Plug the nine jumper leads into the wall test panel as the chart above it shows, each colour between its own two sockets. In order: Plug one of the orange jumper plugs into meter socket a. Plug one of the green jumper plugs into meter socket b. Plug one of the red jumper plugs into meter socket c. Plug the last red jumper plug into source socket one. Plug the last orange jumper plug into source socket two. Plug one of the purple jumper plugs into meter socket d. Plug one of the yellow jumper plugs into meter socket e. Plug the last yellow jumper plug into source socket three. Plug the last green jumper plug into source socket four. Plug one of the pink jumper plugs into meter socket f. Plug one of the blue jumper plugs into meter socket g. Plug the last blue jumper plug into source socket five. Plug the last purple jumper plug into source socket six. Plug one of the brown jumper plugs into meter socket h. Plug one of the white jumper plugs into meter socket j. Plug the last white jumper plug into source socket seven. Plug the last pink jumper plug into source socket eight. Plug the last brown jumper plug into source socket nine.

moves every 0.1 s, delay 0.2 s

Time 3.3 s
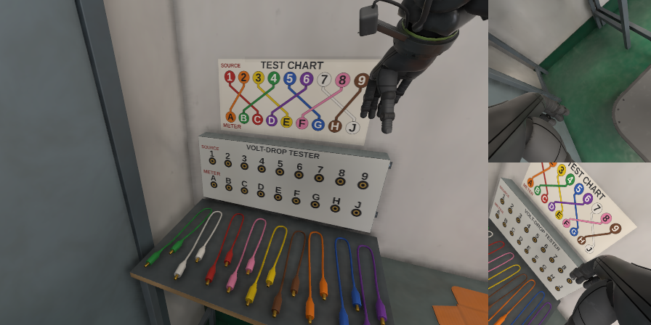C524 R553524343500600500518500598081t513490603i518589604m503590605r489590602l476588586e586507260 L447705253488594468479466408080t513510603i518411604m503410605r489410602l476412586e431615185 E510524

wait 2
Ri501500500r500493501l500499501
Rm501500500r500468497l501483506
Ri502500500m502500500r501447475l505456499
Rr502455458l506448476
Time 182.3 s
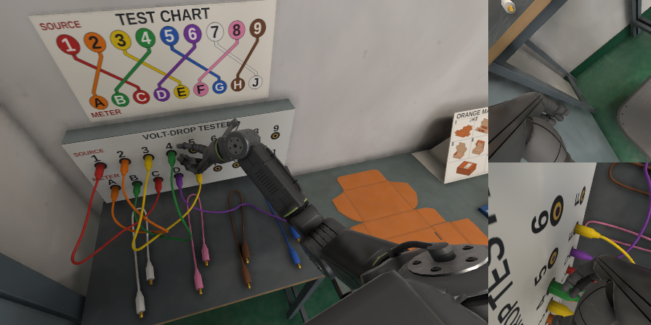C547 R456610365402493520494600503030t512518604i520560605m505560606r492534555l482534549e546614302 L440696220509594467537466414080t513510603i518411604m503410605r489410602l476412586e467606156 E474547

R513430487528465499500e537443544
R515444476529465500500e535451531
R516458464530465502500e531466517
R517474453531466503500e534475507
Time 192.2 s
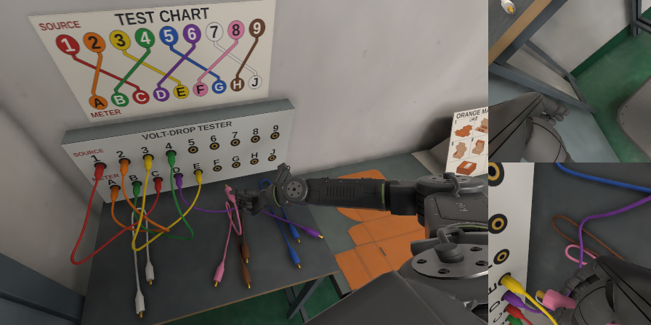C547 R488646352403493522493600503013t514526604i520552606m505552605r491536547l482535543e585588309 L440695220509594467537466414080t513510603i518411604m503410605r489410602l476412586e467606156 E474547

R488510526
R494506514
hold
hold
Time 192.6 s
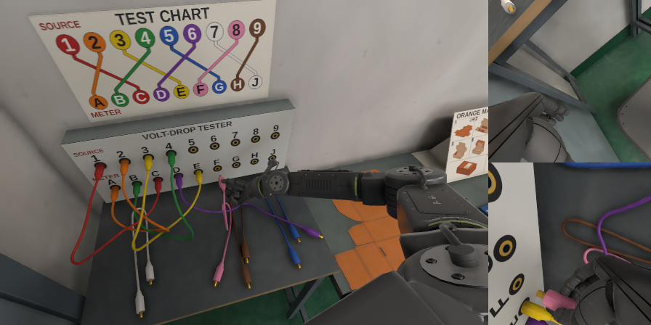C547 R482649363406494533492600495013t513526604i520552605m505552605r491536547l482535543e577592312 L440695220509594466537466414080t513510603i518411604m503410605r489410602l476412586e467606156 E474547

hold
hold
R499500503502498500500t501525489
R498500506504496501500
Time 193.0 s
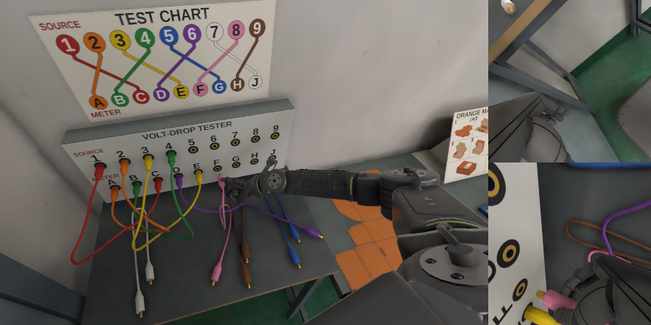C547 R481650364406495533493600495013t513526604i520552605m505552605r491536547l482535543e577592312 L440695220509594467537466414080t513510603i518411604m503410605r489410602l476412586e467606156 E474547

R498500508505495501500
R498500507505495502500
hold
R500499502502498501500
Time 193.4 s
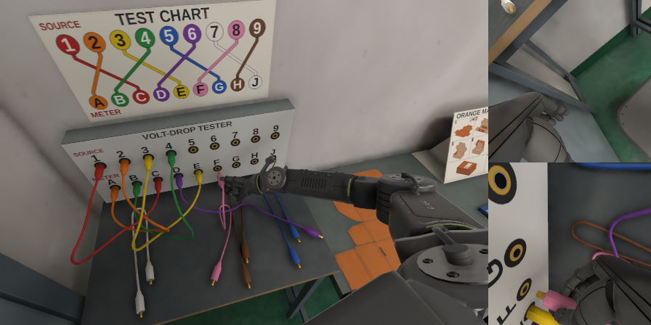C547 R481650366404493529492600499013t513526604i520552605m505552605r491536547l482535543e575596310 L440695220509594466537466414080t513510603i518411604m503410605r489410602l476412586e467606156 E474547

R500499500
hold
hold
R500499499
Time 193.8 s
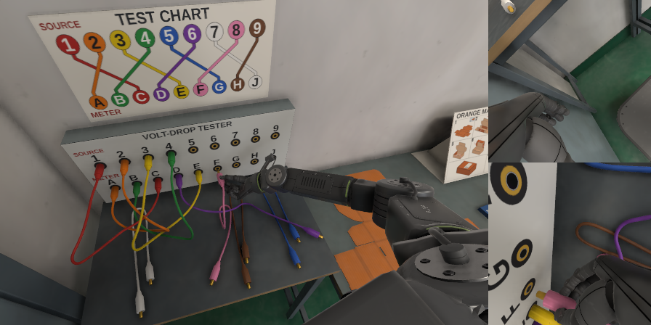C547 R481650367404491527491600500013t513526604i520552605m505552605r491536547l482535543e575597310 L440695220509594466537466414080t513510603i518411604m503410605r489410602l476412586e467606156 E474547

hold
R499499502499500500500
R498499505498499499500
R497499507
R497499507
R498499507499500500500
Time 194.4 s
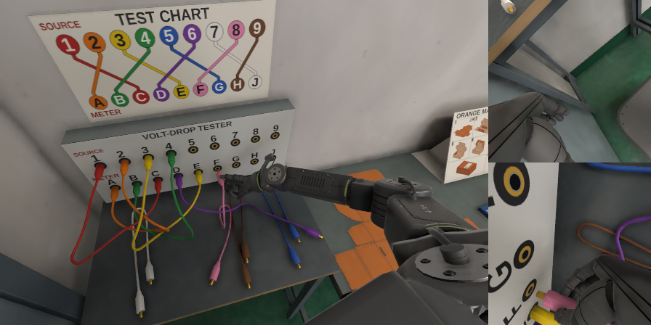C547 R480650368404492526492600499013t513526604i520552605m505552605r491536547l482535543e574597310 L440695220509594467537466414080t513510603i518411604m503410605r489410602l476412586e467606156 E474547

R498499507
R498499507
R498499506
R498499504
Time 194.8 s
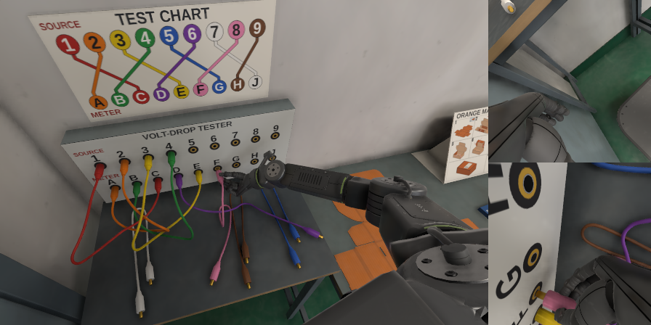C547 R480650371404492526492600498013t513526604i520552605m505552605r491536547l482535543e572598311 L440695220509594466537466414080t513510603i518411604m503410605r489410602l476412586e467606156 E474547

hold
hold
hold
R498499505t503529487i498486494m500485493
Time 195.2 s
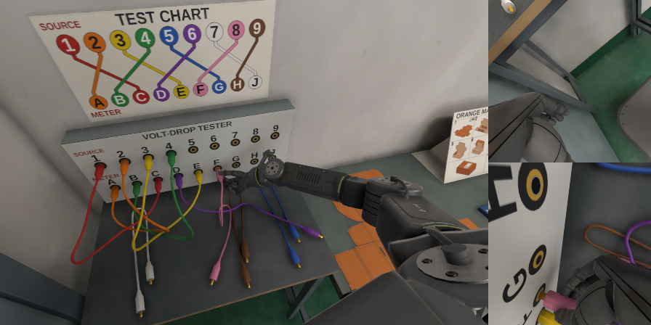C547 R479650372404493526492600497013t512526604i519552605m505552605r491536547l482535543e571598311 L440695220509594467537466414080t513510603i518411604m503410605r489410602l476412586e467606157 E474547

R497499508t504534482i498483492m499482491
R496499511t505535481i498482492
R496498513i497483493
R495497515i496486494
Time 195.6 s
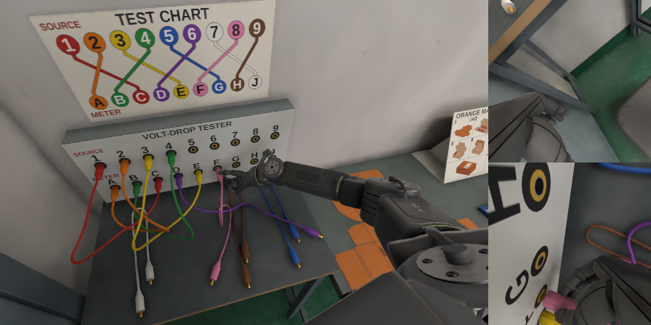C547 R479650373404493526492600497012t511526604i522550604m509552605r491536547l482535543e569598312 L440695220509594467537466414080t513510603i518411604m503410605r489410602l476412586e467606157 E474547

R495496517t506533483i495488495
R495497517t507532485i497486495m496485493
R495497517t508530485i497487495
R495497514t508530486i498487495m497486493
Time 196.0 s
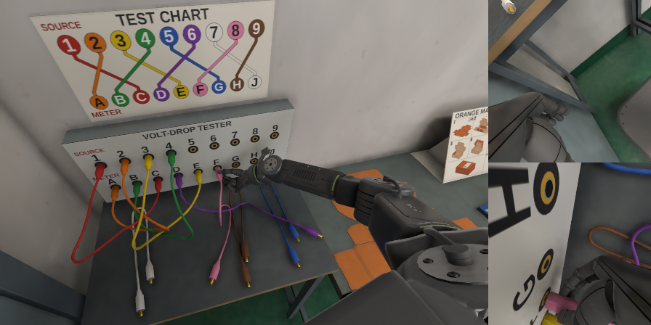C547 R478650376404493526492600497012t508527604i519550604m508552605r491536547l482535543e566599314 L440695221509594467537466414080t513510603i518411604m503410605r489410602l476412586e467606158 E474547

R496497511t509529487i498488495
R497497506t510530486
R498498500t510531486i499487495m499485493
R500498496t510532484i498486494m499484492
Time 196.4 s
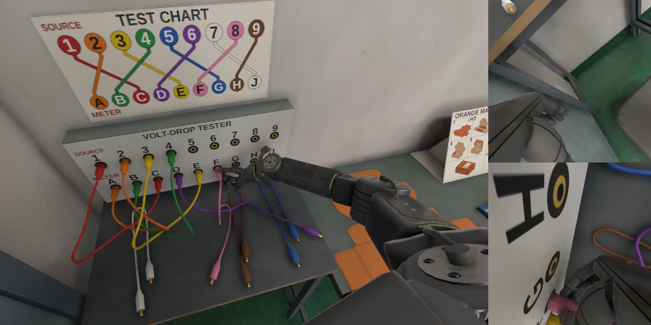C547 R478650377404493526492600497012t506527604i519550604m505553605r491536547l482535543e565599314 L440695221509594467537466414080t513510603i518411604m503410605r489410602l476412586e467606158 E474547

R500499493t510534483i498485494m500483492
R500499493
Rt509535481i499484493m500482491
hold
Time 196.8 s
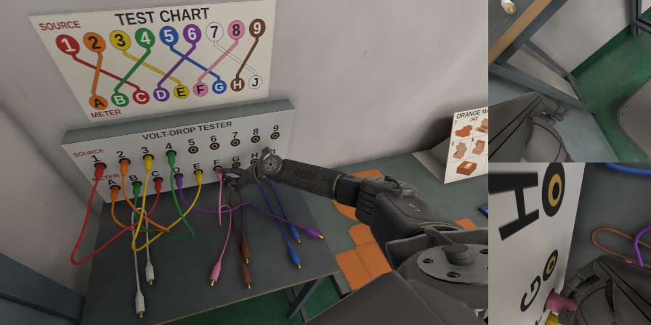C547 R479650374404493527492600497013t509527604i519550604m508553605r491536547l482535543e568598311 L440695220509594466537466414080t513510603i518411604m503410605r489410602l476412586e467606156 E474547

Rt506533483i497485494m495483492
Rt505531484i495487494m495484492
Rt504530485i495487495m497485492
Rt505529486i497487495m500485493
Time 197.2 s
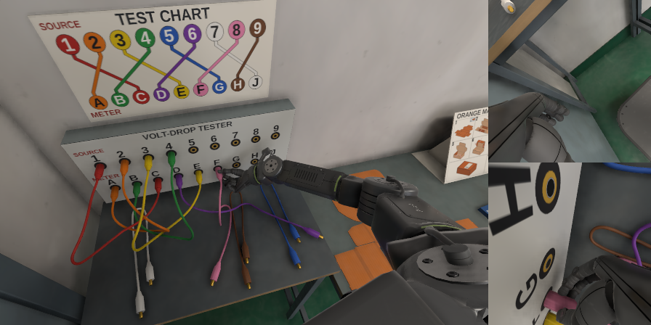C547 R479650374404493527492600497012t509527604i521550604m504553605r491536547l482535543e569598311 L440695220509594466537466414080t513510603i518411604m503410605r489410602l476412586e467606156 E474547

Rt503520492i499491497m499490496
Rt501505499i500498499m500497499
R500499496t500499500i500501500m500501500
Rt500499500i500501500
Rt500499500i500501500m500502500
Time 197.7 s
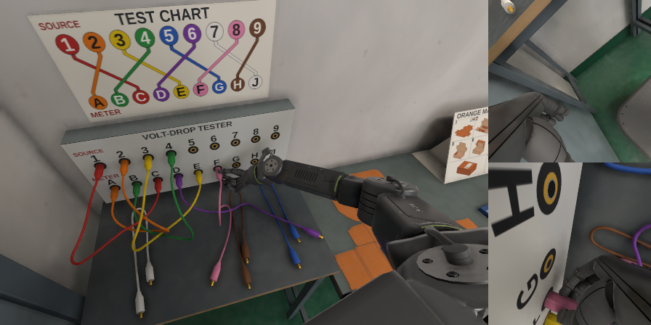C547 R479650374404493527492600498015t510525604i520552605m506554606r491536547l482535543e569598311 L440695220509594466537466414080t513510603i518411604m503410605r489410602l476412586e467606156 E474547

Rt500498500i500502500
Rt500492499i500507500m500506499r500500501l500500501
Rt502493500i499509500r500497503l501498502
Rt502496500i499506500m500503499r500499504l500499504
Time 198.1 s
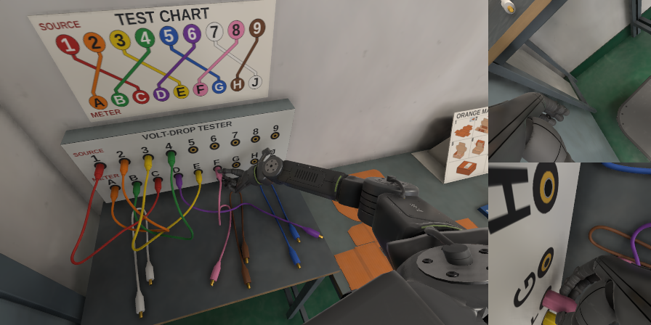C547 R479650374404492526492600498019t510523604i521554605m505556606r491536547l482535543e569599312 L440695220509594467537466414080t513510603i518411604m503410605r489410602l476412586e467606156 E474547

Ri499501500m500501500r500498504l500499503
R503499499t501501500r500500505
R510499499l500500501
R521499500l500500501
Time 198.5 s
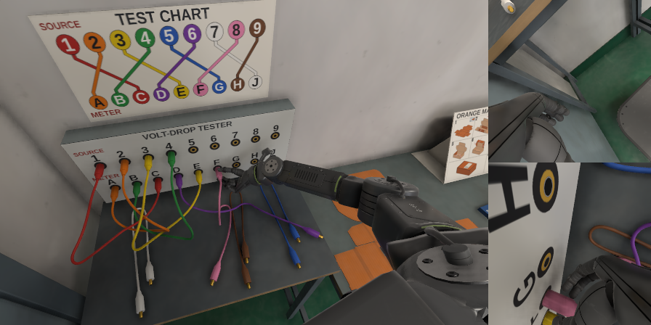C547 R479650374404492526492600498030t511518604i520561605m505560605r492534551l482533546e569599311 L440695220509594466537466414080t513510603i518411604m503410605r489410602l476412586e467606156 E474547

R536498501r500500502l500500501
R550496503503498500500l500500501
R562494506512490498500l500500501
R570491509521482497500l501500501e525494488
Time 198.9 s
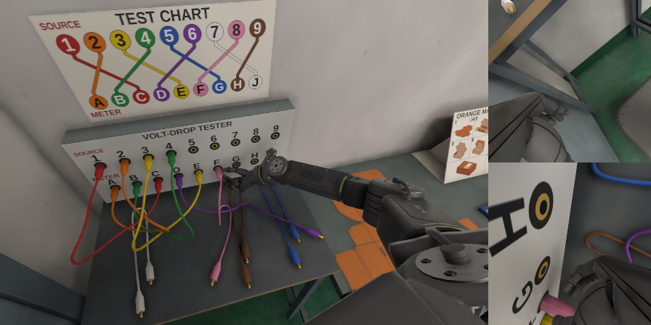C547 R486650374404493526492600497029t512519604i520560605m505561605r492534555l482533548e575598309 L440695220509594466537466414080t513510603i518411604m503410605r489410602l476412586e467606156 E474547

R573489511529475496500l501500501e518494492
R572488510533472497500l500500501e511494497
R565490506534470497500l500500501
R555493500535469498500
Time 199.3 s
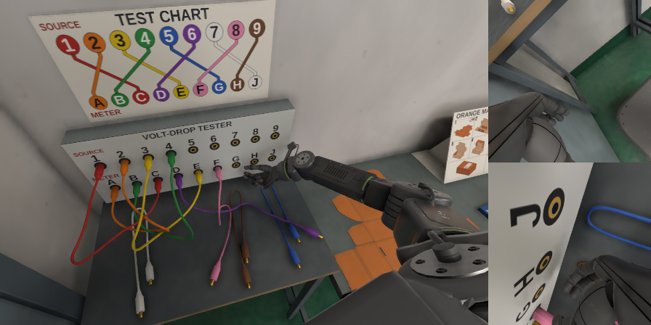C547 R506648376401493507494598517029t512519604i520560605m505561605r492534556l482533549e581596306 L440696220509594466537466414080t513510603i518411604m503410605r489410602l476412586e467606156 E474547

R543496493535468498500
R531500487535468499500
R520503481535468499500l500500501
R511507476534468500500
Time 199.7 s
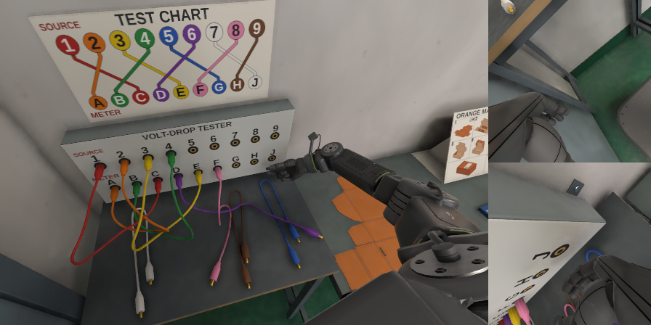C547 R524646375404499473486587548029t512519604i520560605m505561605r492534556l482533549e580596308 L440696220509594466537466414080t513510603i518411604m503410605r489410602l476412586e467606156 E474547

R505508472534467500500
R500510469533467500500
R499509467533466500500
R498509466532466501500
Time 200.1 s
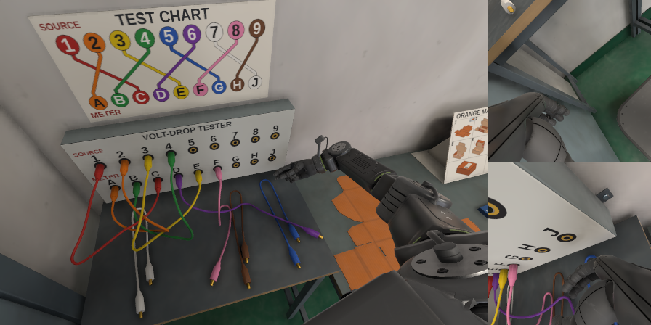C547 R528649368418515445466565568029t512519604i520560605m505561605r492534556l482533550e578597308 L440696220509594466537466414080t513510603i518411604m503410605r489410602l476412586e467606156 E474547

R499508465532465501500
R500508464531464502500e512495496
R501507462530464502500e515492496
R501507462529463503500e516489496
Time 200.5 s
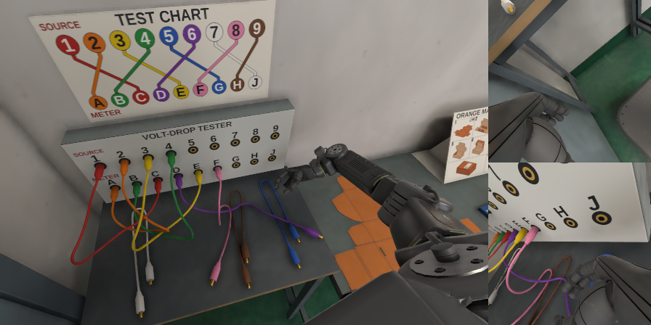C547 R529653357441537428440541569029t512519604i520560605m505561605r492534556l482533550e580597306 L440696220509594466537466414080t513510603i518411604m503410605r489410602l476412586e467606156 E474547

R502506460528463503500e518488496
R502506460527462504500e517489495
R503505460526461504500
R502505462525461505500
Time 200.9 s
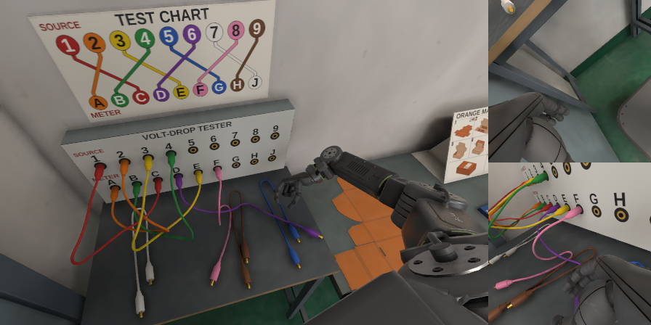C547 R530656346469559426416519550029t512519604i520560605m505561605r492534556l482533550e586594305 L440696220509594466537466414080t513510603i518411604m503410605r489410602l476412586e467606156 E474547

R502504465523460506500e510489500
R502504469522460506500e507489502
R501503473519462506500e505488504
R501502476517466505500e504488504
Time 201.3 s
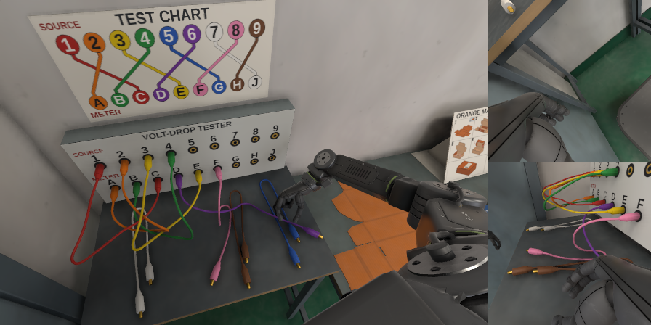C547 R532658335495577437401506515029t512519604i520560605m505561605r492534556l482533550e589591304 L440695220509594467537466414080t513510603i518411604m503410605r489410602l476412586e467606156 E474547

R501503476512474504500e506490501
R502503478508482503500
R502502483
hold
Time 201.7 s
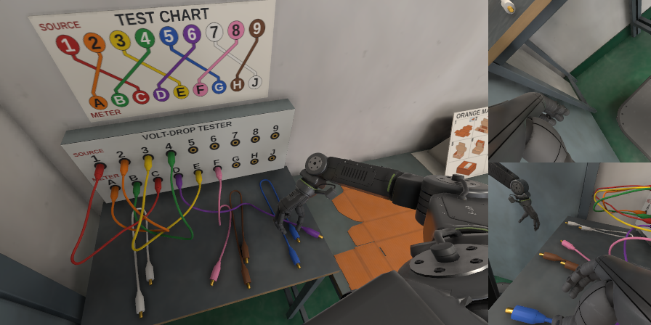C547 R533660328510587452402501481029t512519604i520560605m505561605r492534556l482533550e591588304 L440696220509594466537466414080t513510603i518411604m503410605r489410602l476412586e467606156 E474547

hold
R500500498
hold
hold
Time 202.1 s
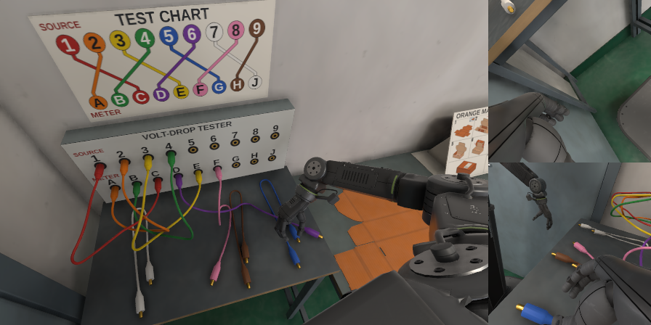C547 R533660325512588455403500475029t512519604i520560605m505561605r492534556l482533550e592587304 L440695220509594467537466414080t513510603i518411604m503410605r489410602l476412586e467606156 E474547

hold
hold
R499499499
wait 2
R499508495500498500500
R500516490500497500500
R501525485500496500500
R502529483500496500500
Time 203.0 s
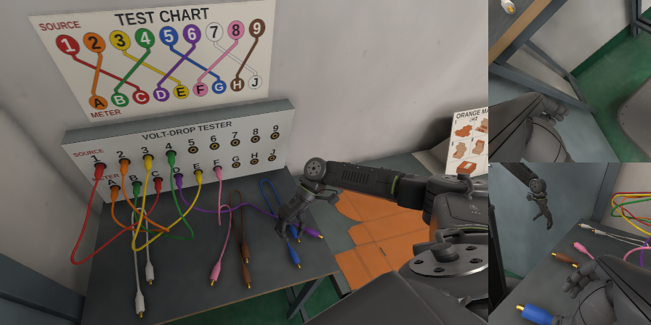C547 R533661324512588455403500474029t512519604i520560605m505561605r492534556l482533550e591588304 L440695220509594467537466414080t513510603i518411604m503410605r489410602l476412586e467606156 E474547

R503529483
R503527485501497500500
R502521487
R502516490
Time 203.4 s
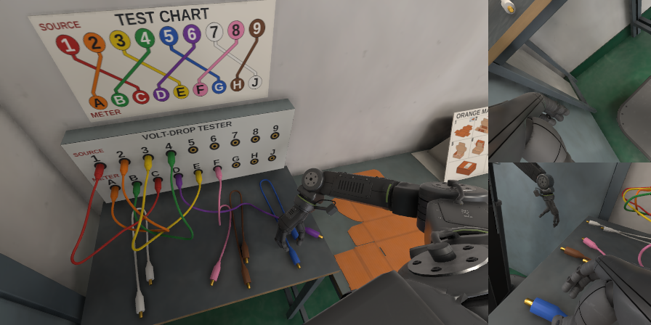C547 R534670319514588455404500471029t512519604i520560605m505561605r492534556l482533550e590592302 L440695220509594467537466414080t513510603i518411604m503410605r489410602l476412586e467606156 E474547

R501510494
hold
hold
hold
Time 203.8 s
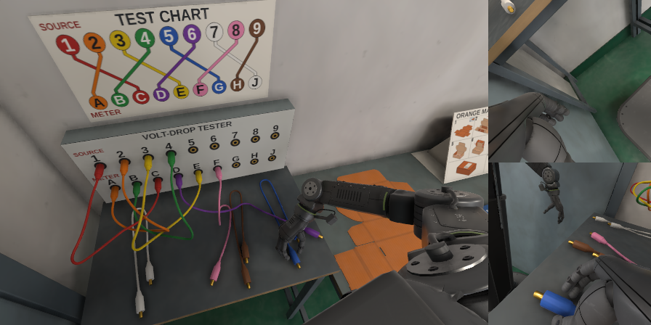C547 R535675317514589456405500469029t512519604i520560605m505561605r492534556l482533550e589594301 L440695220509594467537466414080t513510603i518411604m503410605r489410602l476412586e467606156 E474547

R500500499t501502501i500499501m500498501
Rt501507501i500493501m500493501
Rt501509500i500491500m500491500
R500500499t500506499i500497499m500496499r500500499l501500499
Rt501511497i500495498m499494498r500500497l500500498
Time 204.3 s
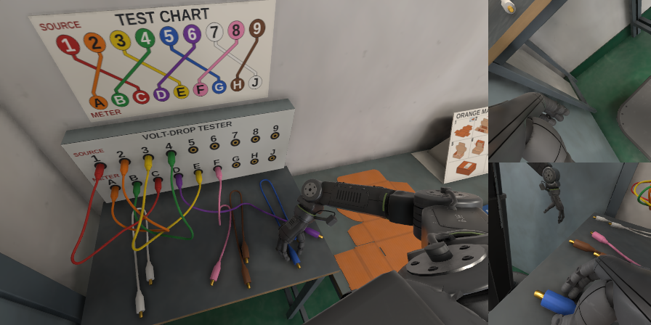C547 R535675317514589456405500469022t513522605i520556606m506557606r492534556l482533550e589594301 L440695220509594467537466414080t513510603i518411604m503410605r489410602l476412586e467606156 E474547

Rt501516495i499493498m499493498l501500498
Rt501510497i499494499m499495499l501500498
Rt501510497m500495498r500500498l501500498
Rt501511497i499493498m500494498r500500498l500500498
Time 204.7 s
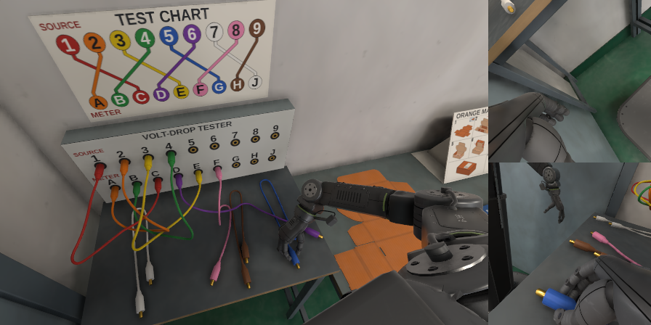C547 R535675317514589456405500469015t513526604i520554605m505554605r492534553l482533548e589594301 L440695220509594467537466414080t513510603i518411604m503410605r489410602l476412586e467606156 E474547

Rt501510497i500494498m500495498r500500498l500500498
Rt501509497i500495498r500500498l500500498
R500498499r500500498
R500496499r500500498l500500498
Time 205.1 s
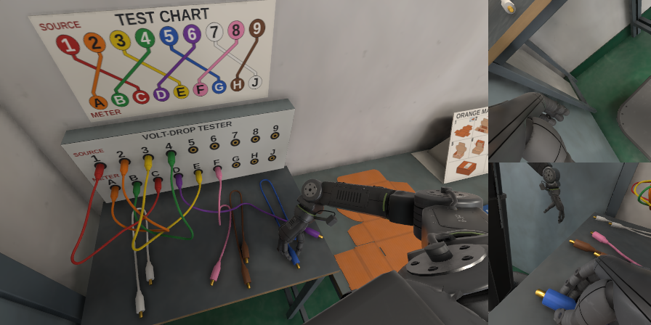C547 R535675317514589456405500469015t513526604i520553605m506554605r492534551l482533546e589594301 L440695220509594467537466414080t513510603i518411604m503410605r489410602l476412586e467606156 E474547

R500491499
R500485499
R500479499r500501499l500501499
R499475499
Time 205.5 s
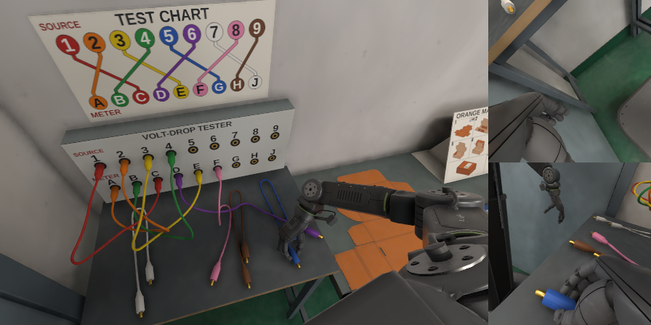C547 R535673316514589456405500469015t513526604i520553605m505554605r492534549l482533544e590593301 L440695220509594466537466414080t513510603i518411604m503410605r489410602l476412586e467606156 E474547

R499480499
hold
Rr499501499l500501499
hold
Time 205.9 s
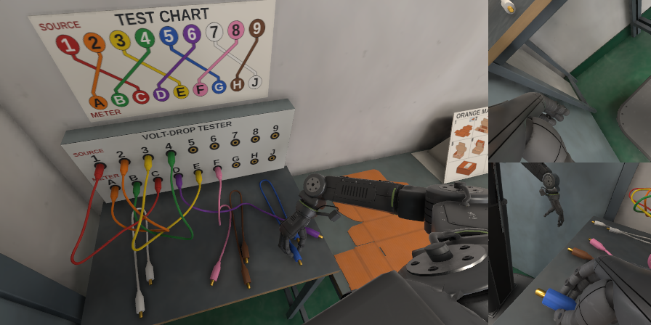C547 R535667317514589456405500469015t513526604i520553605m505554605r492535548l482534543e593589301 L440695220509594466537466414080t513510603i518411604m503410605r489410602l476412586e467606156 E474547

hold
hold
R495494500498506498500t502515495i499493498m499493497r500501500
R490488500495511495500t502518494i498492498m499492497
R483481501492519492500
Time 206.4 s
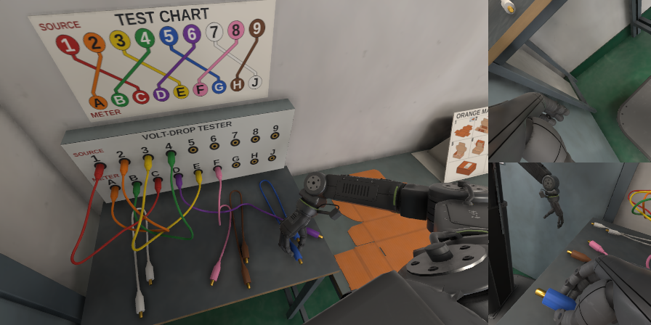C547 R535666316514589456405500469015t513526604i520553605m505554605r491535547l482535542e593589301 L440695220509594466537466414080t513510603i518411604m503410605r489410602l476412586e467606156 E474547

R479476502490524489500
R475473504488529488500t502518494i499490497m500491496e504488504
R474471506487532487500t502521492i499489496m500490495e503487506
R473471508485534487500t503523491i499487496m500488495
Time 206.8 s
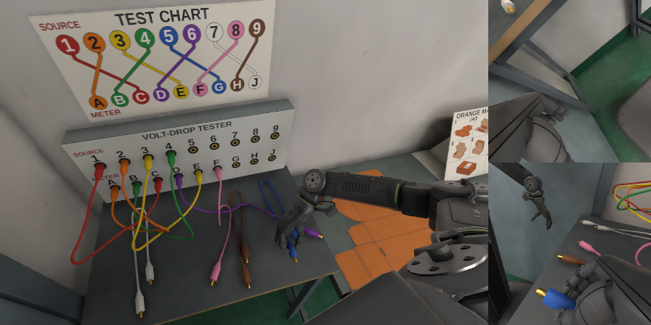C547 R530661317512583446401507488015t513527604i519554605m505554605r491536547l482535542e594587302 L440695220509594466537466414080t513510603i518411604m503410605r489410602l476412586e467606156 E474547

R473472511485534488500t503524490
R474473513484534489500
R475475516483534489500
R476476517482534490500
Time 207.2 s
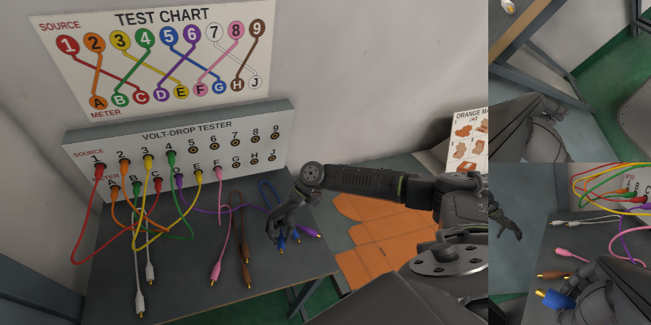C547 R522652319501573432404521520014t512527604i520553605m506553605r491536547l482535542e595584304 L440695220509594466537466414080t513510603i518411604m503410605r489410602l476412586e467606156 E474547

R477478519482535490500
R480480519482535491500
R483482518482535492500
R487484517481534493500
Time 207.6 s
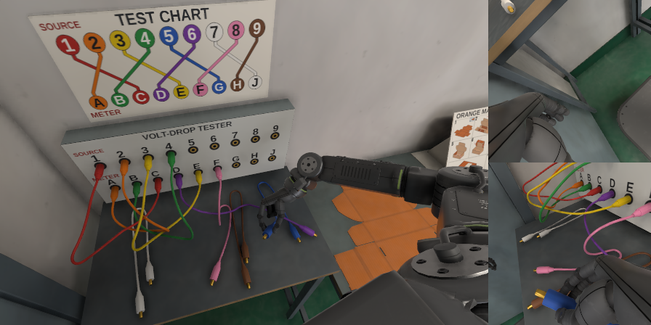C547 R514644324482560422420537547014t512527604i520553605m506554605r491536547l482535542e594582305 L440695220509594466537466414080t513510603i518411604m503410605r489410602l476412586e467606156 E474547

R490486515481534493500
R494488514480534494500
R498490512480534495500
R503493510480534496500t505524490i498488495m499487494
